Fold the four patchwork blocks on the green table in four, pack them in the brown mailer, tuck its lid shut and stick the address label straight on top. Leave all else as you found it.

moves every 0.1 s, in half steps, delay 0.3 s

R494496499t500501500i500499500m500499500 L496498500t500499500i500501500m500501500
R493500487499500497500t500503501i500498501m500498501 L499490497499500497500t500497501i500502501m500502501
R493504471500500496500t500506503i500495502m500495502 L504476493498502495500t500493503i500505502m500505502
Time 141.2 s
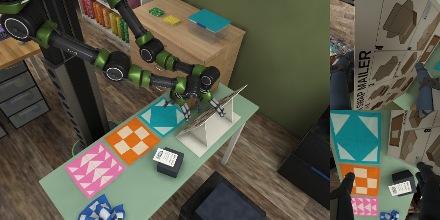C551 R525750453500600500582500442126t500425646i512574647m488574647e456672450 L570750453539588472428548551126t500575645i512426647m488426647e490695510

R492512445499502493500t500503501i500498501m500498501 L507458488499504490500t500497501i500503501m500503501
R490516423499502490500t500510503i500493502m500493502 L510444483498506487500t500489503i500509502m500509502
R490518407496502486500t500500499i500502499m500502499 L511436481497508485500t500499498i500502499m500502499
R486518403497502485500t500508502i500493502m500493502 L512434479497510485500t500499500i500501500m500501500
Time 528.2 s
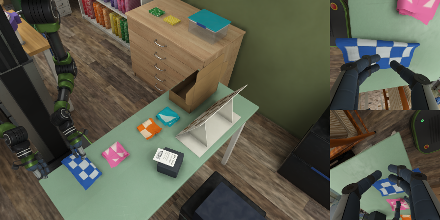C551 R364781375524597492462517591013t500485645i512515647m488514646e270731439 L398788406512595471574472439021t500519646i512482647m488481647e367733518

L428514531485488469500
L441514527483492470500t500502500i500498500m500498500
L452514521483496470500t500502500i500498500
L460516519481498469500t500503500i500497500m500497500
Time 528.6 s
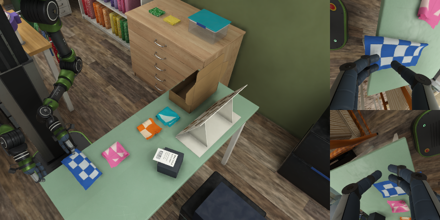C551 R364780371523597492459518589013t500485645i512515647m488514646e272732439 L382790414529591469574459447024t500521646i512480647m488480647e373732523

L466518515481498469500t500502500m500498500
L472520514481498469500t500502500i500498500m500498500
L478522511481498469500
L484526507481500469500t500501500i500499500m500499500
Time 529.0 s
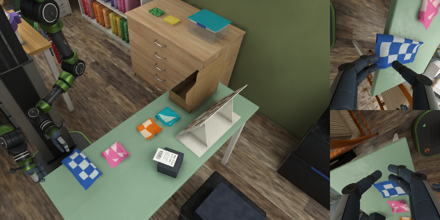C551 R364780371523597492459518589013t500485645i512515647m488514646e272732439 L374793418545581462567441454029t500524646i512478647m488478647e376733519

L490534506481500469500t500501500i500499500m500499500
L493538505481500469500t500501500i500498500m500498500
L493542505480500470500t500501500
L494544503480500470500i500499500m500499500
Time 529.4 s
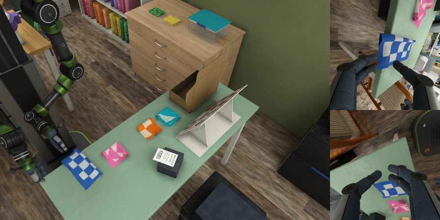C551 R364780371523597492459518589013t500485645i512515647m488514646e272732439 L371796419559567455556426462033t500526646i512476647m488476647e375734513

L497540501482500471500
L501536498482500474500
L505530498485500478500
L508522498489500482500
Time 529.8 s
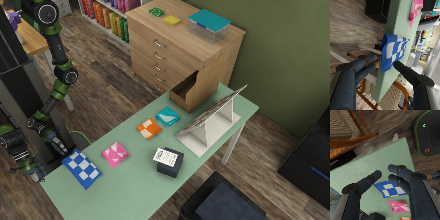C551 R364780371523597492459518589013t500485645i512515647m488514646e272732439 L370802420569551448542414471035t500527646i512474647m488474647e368734504

L507512499492500489500
hold
hold
hold
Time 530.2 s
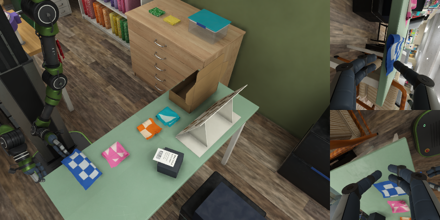C551 R363780371523597492459518589013t500485645i512515647m488514646e272732439 L371807419574536444530407480036t500527646i512474647m488474647e356732491

hold
hold
hold
L506502497501502498500
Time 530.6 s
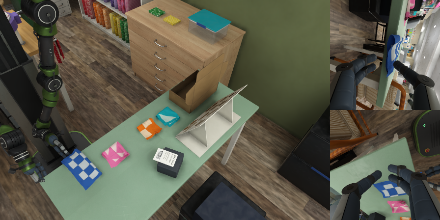C551 R363780371523597492459518589013t500485645i512515647m488514646e272732439 L371807419575533443528406481036t500527646i512474647m488474647e353731487

L514504492499506497500i500501500m500501500
L524504486497510496500
L528504483497512496500t500499500
L527500485497512496500t500495499i500503499m500504499
L523496488t500496500i500504500m500504500
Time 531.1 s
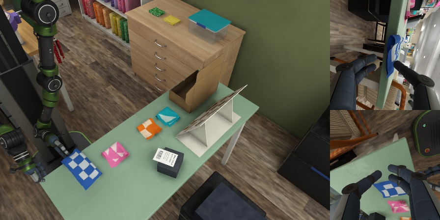C551 R363780371523597492459518589013t500485645i512515647m488514646e272732439 L372808418575533442527406481035t500527646i512474647m488474647e353731486

L517492491t500497499i500502499m500502499
L510488494498502499500t500494498i500505499m500505499
L505486498t500499500i500501500m500501500
L499486502t500497500i500502500m500502500
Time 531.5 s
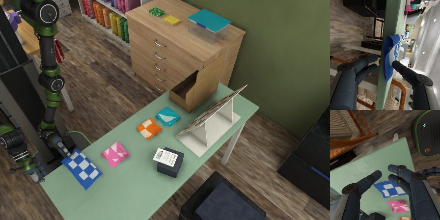C551 R364780371523597492459518589013t500485645i512515647m488514646e272732439 L376808415572531438524405480029t500523645i512477646m488478647e355732487

L498488503t500500501i500501501m500501501
Lt500497501i500504501m500504501
L496496503t500497501
Lt500496500i500505500m500505500
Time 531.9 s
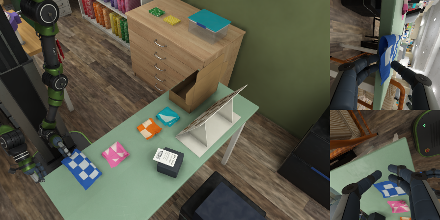C551 R364780371523597492459518589013t500485645i512515647m488514646e272732439 L377806415572531437524405481023t500520645i512480646m488480646e359733490

Lt500498499i500502499m500503499
L498498503t500494498i500505498m500506498
Lt500499500i500502500m500502500
Lt500496499i500504499m500504499
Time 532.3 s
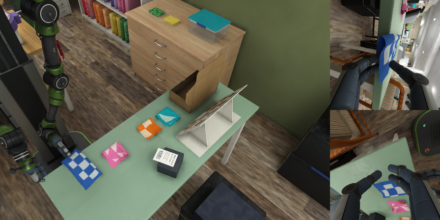C551 R364780371523597492459518589013t500485645i512515647m488514646e272732439 L377805415572530437524405481016t500517645i512484647m488484647e359733492

Lt500501501i500499501m500499501
L499500502t500496499i500503499m500503499
Lt500500501i500501501m500500501
L499500502t500497499i500502499m500503499
Lt500501501i500500501m500499501
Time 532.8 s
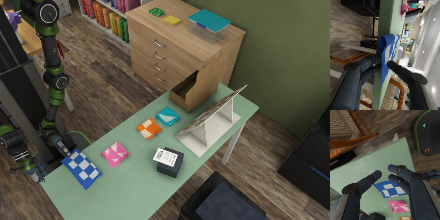C551 R364780371523597492459518589013t500485645i512515647m488514646e272732439 L377805415572530437524405481009t500513644i512487646m488488646e360733492

Lt500498499i500502499m500502499
Lt500499501i500501501m500502501
Lt500497501i500504501m500504501
Lt500497501m500504501
Lt500496500i500505500m500506500
Lt500495500i500506499m500506499
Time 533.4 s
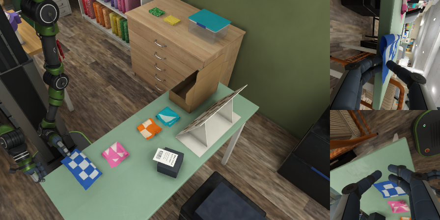C551 R364780371523597492459518589013t500485645i512515647m488514646e272732439 L377805415572530437524405481005t500511645i512489646m488490646e359733492

Lt500495500i500506499m500506499
Lt500495500i500506500m500506500
Lt500497499i500502499m500503499
Lt500491496i500507497m500508496
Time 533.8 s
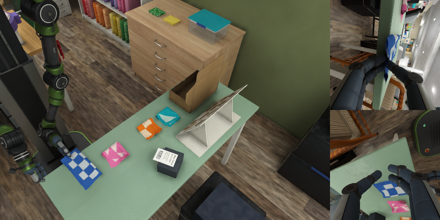C551 R364780371523597492459518589013t500485645i512515647m488514646e272732439 L377805415572530437524405481000t500508646i512494647m488494647e359733492

Lt500485493i500511495m500512494
Lt500483491i500513494m500514493
Lt500483492
Lt500484492
Lm500514494
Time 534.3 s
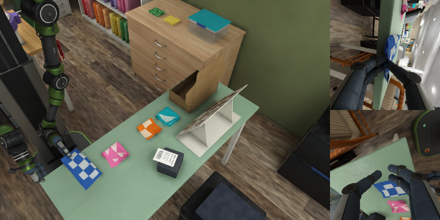C551 R364780371523597492459518589013t500485645i512515647m488514646e272732439 L377805415572530437524405481000t500507647i512495647m488495648e359733492

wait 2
L503494499504500505500
L504484497509500512500
L507474495514500519500
L511464492519500524500
L515458490521500528500
L516456488523502529500
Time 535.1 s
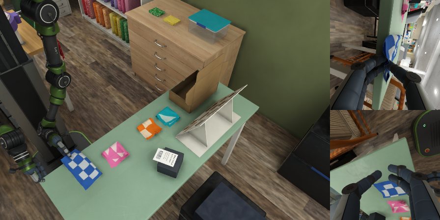C551 R363780371523597492459518589013t500485645i512515647m488514646e272732439 L377804415571535438527406478000t500506646i512495647m488496648e362733495

L518454485525502530500
L520454481525502530500
L522452478525500530500
L524454477522500531500
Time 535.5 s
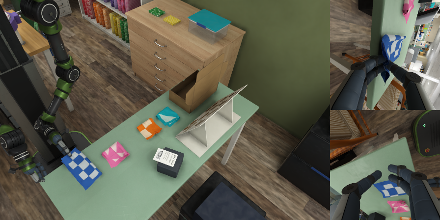C551 R364780371523597492459518589013t500485645i512515647m488514646e272732439 L379799413564552444541415467000t500507646i512495647m488496648e371734509

L527454476522500531500
L528458474522500531500
L529462473525502530500
L529468473525502530500
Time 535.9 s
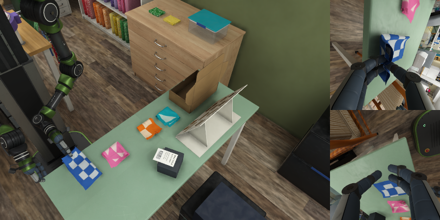C551 R364780371523597492459518589013t500485645i512515647m488514646e272732439 L383793410554570452554428456000t500507646i512495647m488496648e374733517

L529472473525500530500
L529478473522500531500
L528480474522500531500
L529482473524500532500
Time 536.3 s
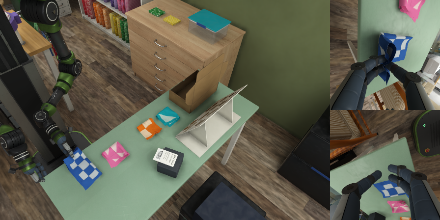C551 R364780371523597492459518589013t500485645i512515647m488514646e272732439 L387787406540584463565445447000t500507646i512495647m488496648e372733519

L529484473525500530500
L530486471525500530500
L532488472525502530500
L532492472525502530500
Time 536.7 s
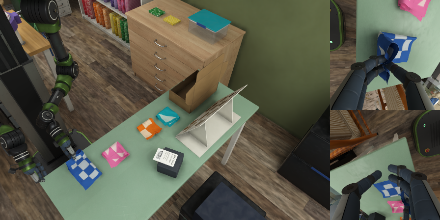C551 R364780371523597492459518589013t500485645i512515647m488514646e272732439 L392785402525593474573464442000t500507646i512495647m488496648e369734514

L535494469525500530500
L536498468525500530500
L540504465524500532500
L543512460524500532500
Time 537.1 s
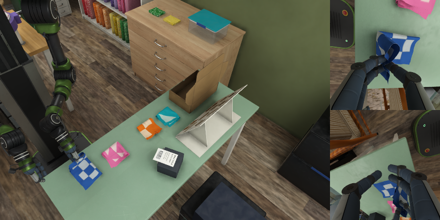C551 R364780371523597492459518589013t500485645i512515647m488514646e272732439 L396783397509599487577485438000t500507646i512495647m488496648e369734503

L547520457524500532500
L548528456525500530500
L548534458525500530500
L549540461525500530500
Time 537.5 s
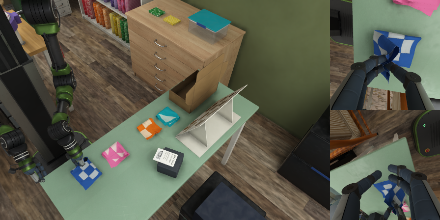C551 R364780371523597492459518589013t500485645i512515647m488514646e272732439 L402785392492600501578507437000t500507646i512495647m488496648e372733488

L546544466523500529500
L541546472520500525500
L530544480516500520500
L523538488512500516500
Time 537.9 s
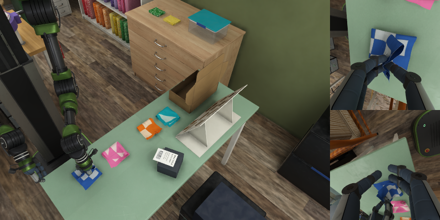C551 R364780371523597492459518589013t500485645i512515647m488514646e271732439 L410791385475596515575528440000t500507646i512495647m488496648e380727471

L513526493
hold
hold
L499500502
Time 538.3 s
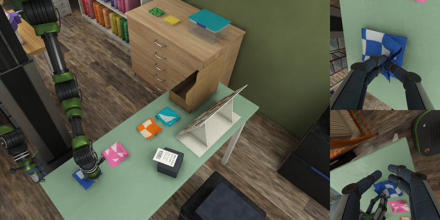C551 R364780371523597492459518589013t500485645i512515647m488514646e271732440 L415798382464590523570542443000t500507646i512495647m488496648e388719457

hold
hold
hold
L499498502498500499500m500513494
L502500501497500496500t500488494i500509496m500509495
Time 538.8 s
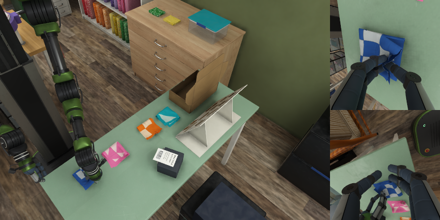C551 R364780371523597492459518589013t500485645i512515647m488514646e271732440 L415799381464590524570543443000t500507646i512495647m488496648e390717454

L503500499496500495500t500499498i500499499m500499498
L504500497493500492500t500501499i500498500m500498499
L506498497491500488500t500510499i500489500m500488499
L510498494486500483500t500505500i500494500m500494500
L520496484484500480500t500510500i500490500m500489500
